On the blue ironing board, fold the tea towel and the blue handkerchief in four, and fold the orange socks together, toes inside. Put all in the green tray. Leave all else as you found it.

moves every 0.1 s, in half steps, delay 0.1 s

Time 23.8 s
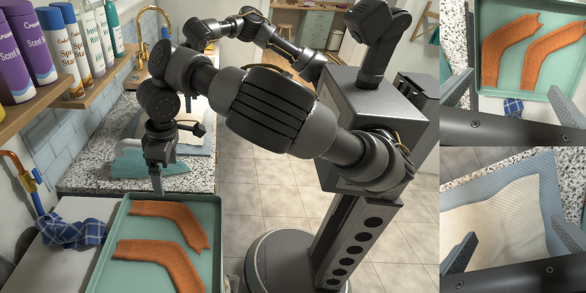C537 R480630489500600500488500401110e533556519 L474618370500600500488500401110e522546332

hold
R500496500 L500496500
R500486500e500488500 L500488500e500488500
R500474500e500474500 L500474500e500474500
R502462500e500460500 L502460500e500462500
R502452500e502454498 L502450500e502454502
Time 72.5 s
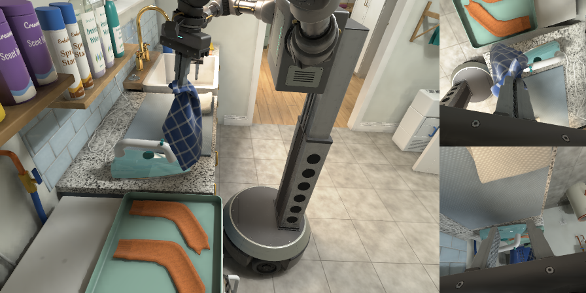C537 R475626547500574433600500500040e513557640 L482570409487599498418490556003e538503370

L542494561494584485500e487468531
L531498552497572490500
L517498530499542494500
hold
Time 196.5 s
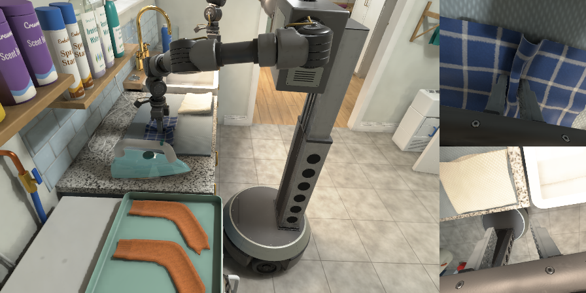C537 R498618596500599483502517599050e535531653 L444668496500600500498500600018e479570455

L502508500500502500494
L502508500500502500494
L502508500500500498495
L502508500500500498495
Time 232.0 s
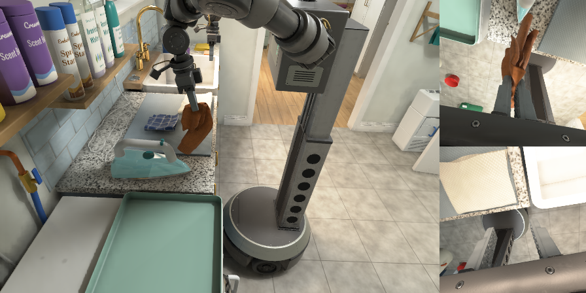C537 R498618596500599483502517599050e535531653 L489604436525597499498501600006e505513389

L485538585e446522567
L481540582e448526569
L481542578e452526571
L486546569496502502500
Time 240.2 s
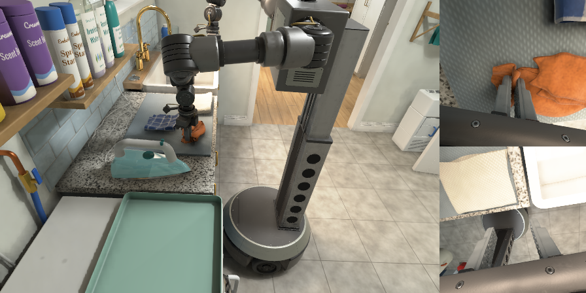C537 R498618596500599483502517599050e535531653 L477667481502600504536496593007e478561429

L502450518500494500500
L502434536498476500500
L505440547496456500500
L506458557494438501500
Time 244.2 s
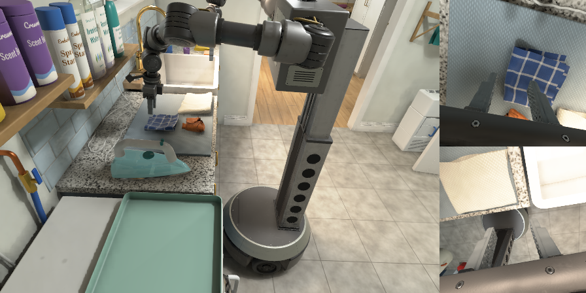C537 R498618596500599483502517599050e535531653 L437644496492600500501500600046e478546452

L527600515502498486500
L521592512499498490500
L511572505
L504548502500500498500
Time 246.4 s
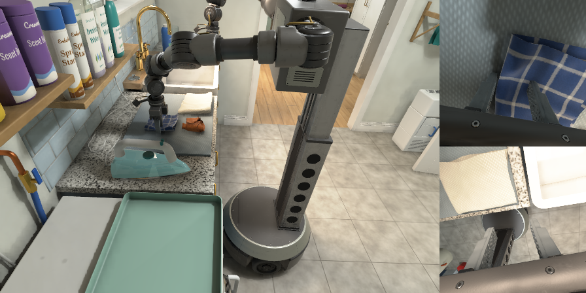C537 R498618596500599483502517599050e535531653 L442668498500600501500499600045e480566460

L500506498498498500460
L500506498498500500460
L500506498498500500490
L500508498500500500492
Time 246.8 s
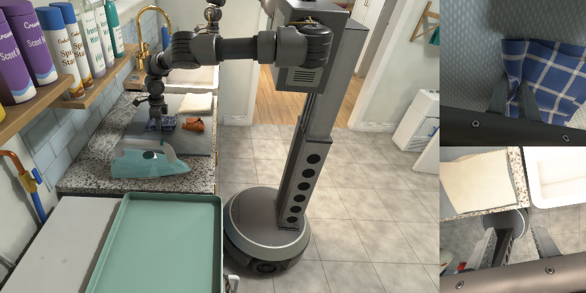C537 R498618596500599483502517598050e535531653 L442668498500600501499499600009e480566460

L502508500500500500495
hold
hold
hold
hold
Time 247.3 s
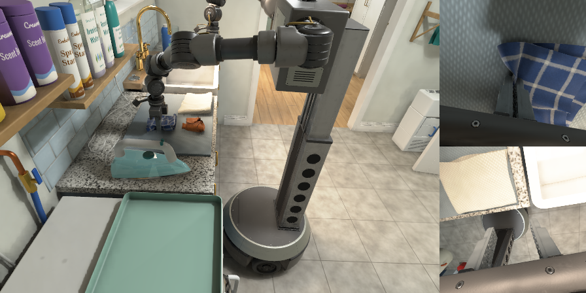C537 R498618596500599483502517599050e535531653 L442668498500600501499499600003e479566460

L503482506
L506456515
L506432521
L508428521
L506434521
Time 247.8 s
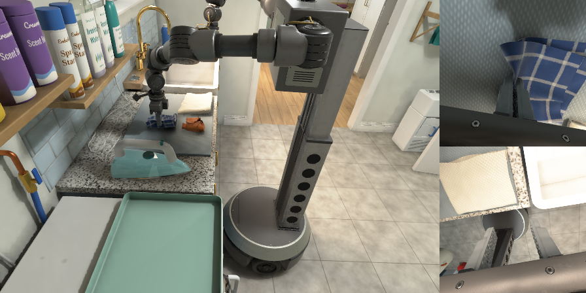C537 R498618596500599483502517599050e535531653 L443660501500600501499499600003e479561460

L506448517
L503470510
hold
hold
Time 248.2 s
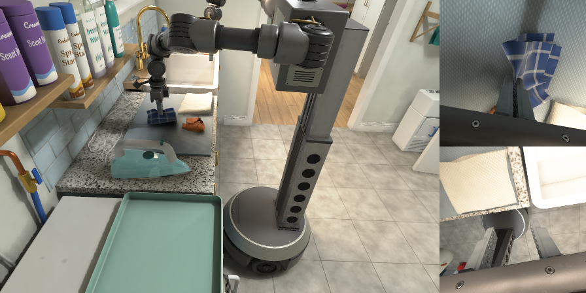C537 R498618596500599483502517599050e535531653 L444650504500600501499499600003e479553460

L500500498
hold
hold
hold
L503468506
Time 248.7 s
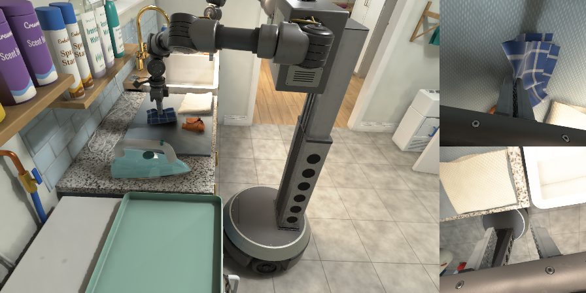C537 R498618596500599483502517599050e535531653 L444649504500600501499499600003e479553460

L511436509e501446494
L528410487500494502500
L547408453500488502500
L559416420500484504500
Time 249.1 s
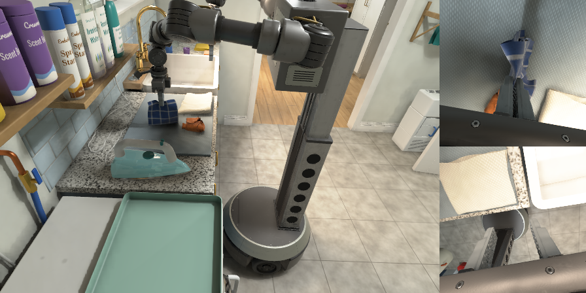C537 R498618597500598483502517598050e535531653 L447637503499600500497500600003e479545457

L563430398500482504500
L564440390500480504500
L566444389502478504500e531436379
L569452387502476504500e541436382
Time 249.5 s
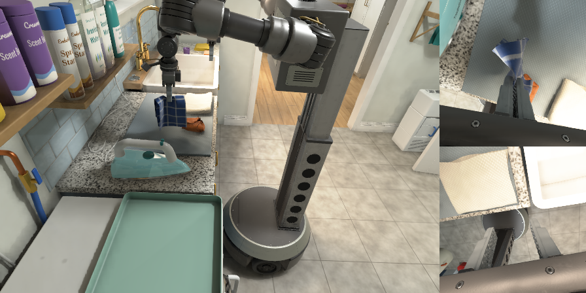C537 R498618596500599483502517599050e535531653 L460622483494600500484499599003e480533433

L569462385502474504500e547456382
L567476381502470504500e550482377
L566488374501468506500e558494376
L564500372503466506500e566504374
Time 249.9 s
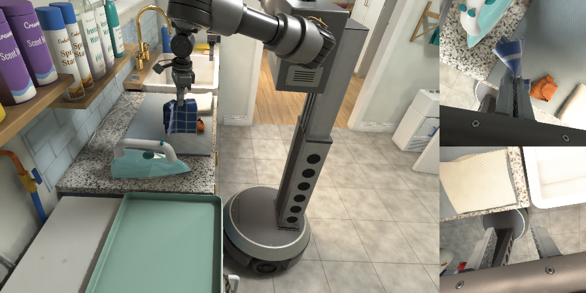C537 R498618597500598483502517598050e535531653 L473616460490600500466496594003e489523408

L564506374505464507500e578512376
L564510374506462505500
L562510376506462505500
L554510373508462503500
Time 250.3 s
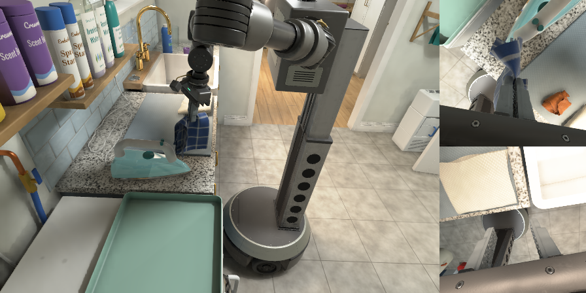C537 R498618596500599483502517598050e535531653 L486617435485599501444491582003e505526382

L549512368510460503500
L541514368510460505500
L533516367509460507500
L526516374510460505500
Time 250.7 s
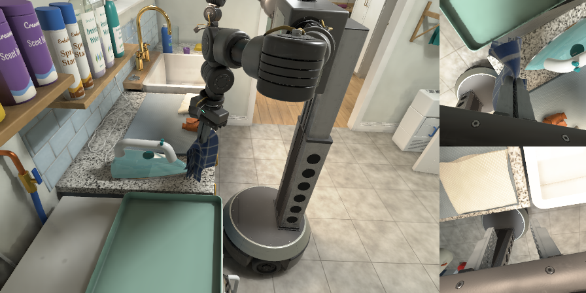C537 R498618596500599483502517598050e535531653 L495619409481598504424483563003e534539358

L521516378512462503500
L517512401508470501500
Re500500500 L514510425504478498500e567528491
L512506443502484498500e545510497
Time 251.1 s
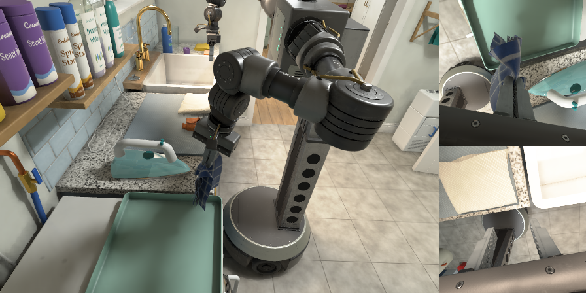C537 R498618596500599483502517599050e535531653 L500622386478597507412478542003e562555349

L514506447502486498500e541506496
L516506441504486498500e542510499
L527510422505482494500e550502499
L528510425505482494500e548496501
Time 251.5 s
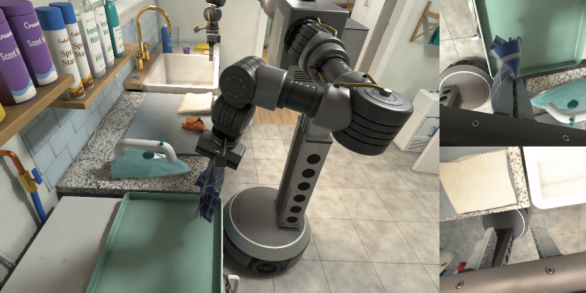C537 R498618596500599483502517598050e535531653 L503624375480598507408478532003e571557348

L519506454
L505502487
hold
hold
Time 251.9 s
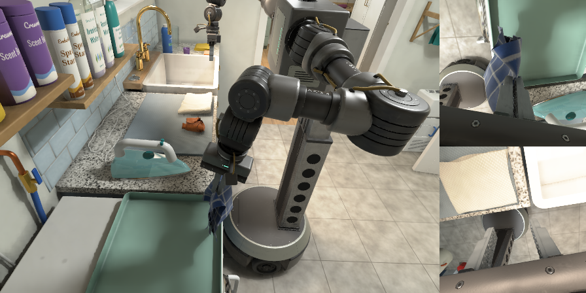C537 R498618596500599483502517599050e535531653 L506625366481598507406480526003e577557349

hold
hold
hold
hold
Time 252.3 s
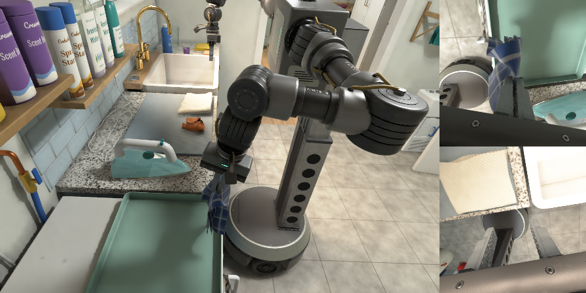C537 R498618596500599483502517599050e535531653 L506625367481598507406480526003e577557349

hold
hold
Re500502500 L518506464502492498500e522490500
L536514425505484494500e540478502
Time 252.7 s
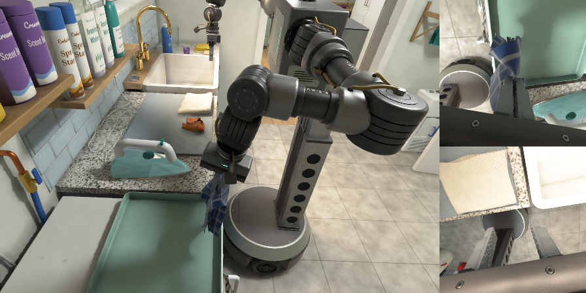C537 R498618596500599483502517599050e535531653 L506625366481598507406480526003e577557349

Re500502500 L547518401505480494500e542470505
Re500502500 L547516401503480494500e530464503
L545514402501480492500e516460504
L542516408501482492500e506460503
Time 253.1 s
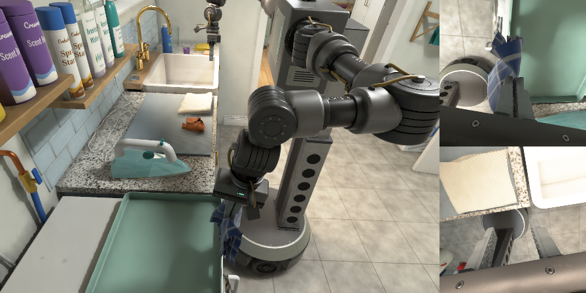C537 R498618596500599483502517599050e535531653 L515628347485598508402484512003e584551349

L537528416499484492500e498476500
L532544429499486494500
L521564452500490496500
L509576477
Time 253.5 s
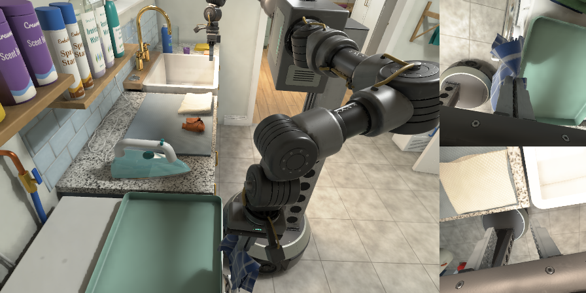C537 R498618596500599483502517598050e535531654 L523635331489599507401489502003e584546349

L497580494498498498500
L484576500496500498500
L466562502493500493500
L449546503491500489500
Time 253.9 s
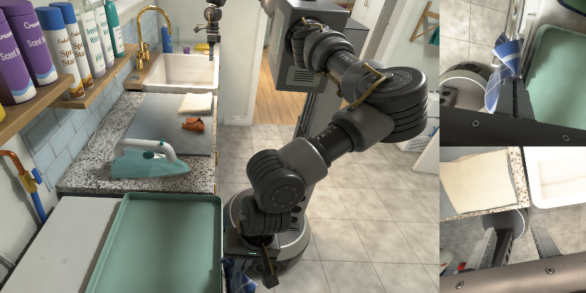C537 R498618596500599483502517599050e535531654 L521651329491599507400491501003e577550349

L437536501489500487500
L432534501491500489500
L427534502495500493500
L425534502498500496500
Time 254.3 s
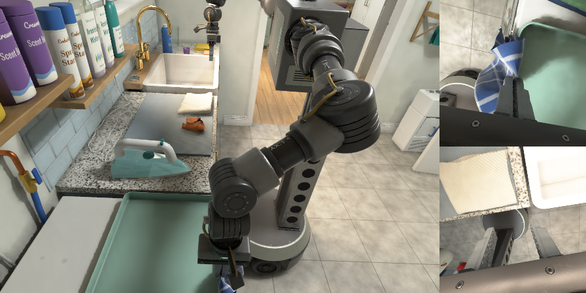C537 R498618596500599483502517599050e535531653 L509659329499600501400499501003e560556349

L425534502
L426532500498500498500
L428526500498500496500
L430520500499500492500
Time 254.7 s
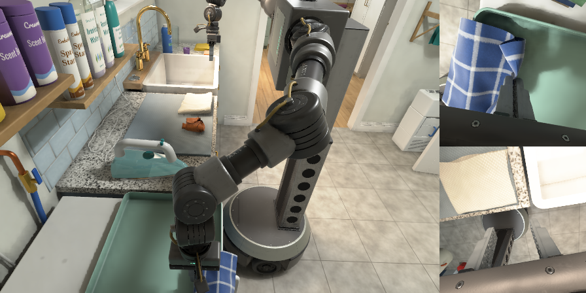C537 R498618596500599483502517599050e535531653 L494665330501600501400501501003e542565354

L433516503499500492500
L437516503499498490500e374542587
L448518500499498490500e378554603
L444506496496500496500e405558598
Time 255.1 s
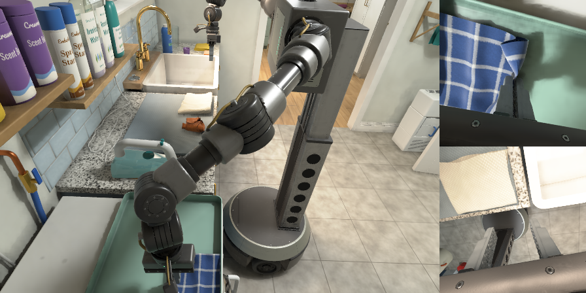C537 R498618596500599483502517599050e535531653 L481670330507600502400507501003e520573367

L450502499496502496500
L472502499
L494502499
hold
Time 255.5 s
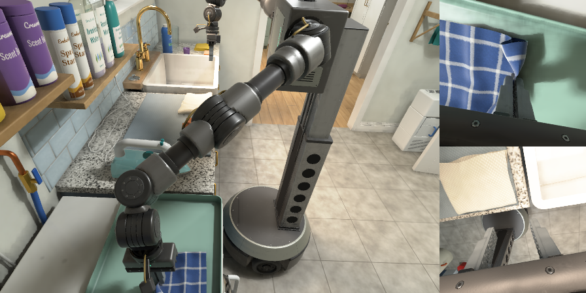C537 R498618596500599483502517599050e535531653 L473670330510599500401510501003e506582381

hold
hold
hold
hold
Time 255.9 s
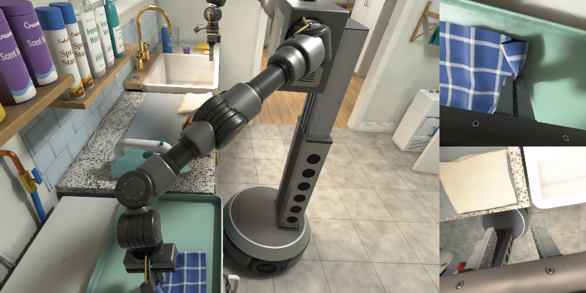C537 R498618596500599483502517599050e535531653 L473670330510600500400510501003e506582381

Le503490492
Le505482487
L500502500500500500525e506478485
L498500500e503484490
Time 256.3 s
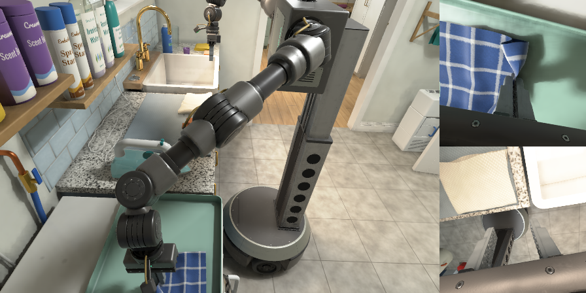C537 R498618596500599483502517599050e535531653 L473670330510599500401510501003e507580380

L496498502e500494498
L486488500e495502508
L474476501500500502500e486502515
L473452511e483470506
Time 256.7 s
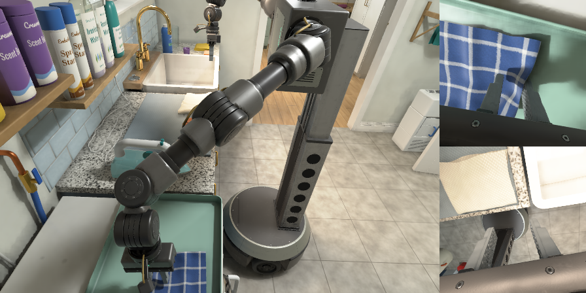C537 R498618596500599483502517599050e535531653 L471669330510600500400510501028e506578379

L481424526e492424485
L496418552500498498500e519388452
L507430579e550392431
L511438598e564414433
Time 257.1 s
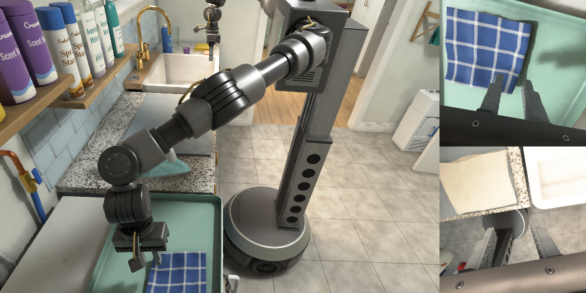C537 R498618596500599483502517599050e535531653 L468655337510600500400510500028e506565376

L512434612e562434446
L513434620502502498500e546450467
L514432626
L514432626e517456492
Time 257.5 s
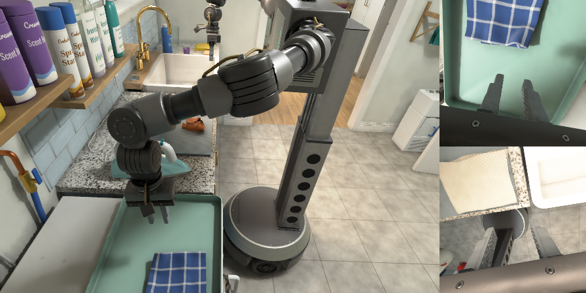C537 R498618596500599483502517599050e535531653 L470642359510600500400510501028e518551365

L515434622e504450502
L515434624e493448511
L517436625e484444520
L516440629e475446527
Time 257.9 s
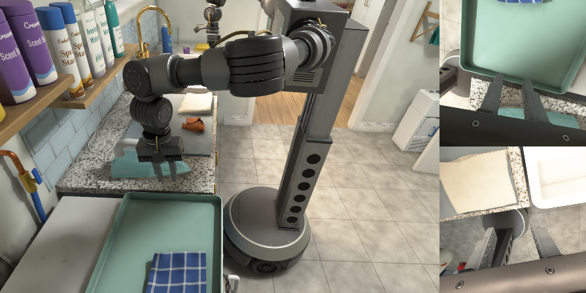C537 R498618596500599483502517599050e535531653 L473629384510600500400510501028e520541365

L516448632e466454535
L518462635e457450548
L519476639e447456559
L521488639e441470566
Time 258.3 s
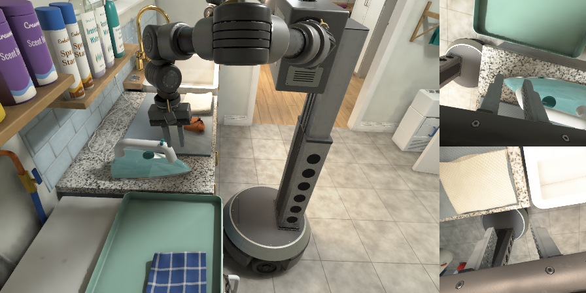C537 R498618596500599483502517599050e535531653 L476619410510600499400510501028e514531372

L521498641e436484571
L521504643e433488581
L519510643502500500500
L515518640504500502522
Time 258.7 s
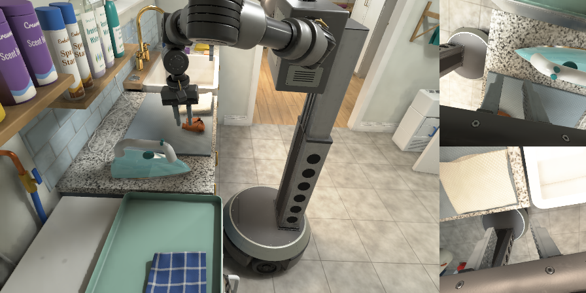C537 R498618596500599483502517599050e535531653 L480619438510600500400510501028e501526386

L511530638506500503500
L506540633508500505540e443526600
L500552631509498507539e447538601
L496558626511498507540e455546598
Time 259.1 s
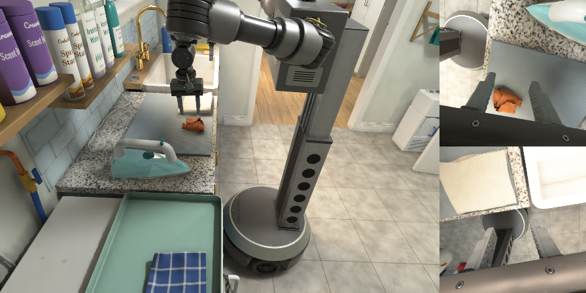C537 R498618596500599483502517599050e535531653 L481625466507600502400507502058e488529407

L495560622511500507533
L494554610509500507528
L495542586507500507500
L496528556506500505500
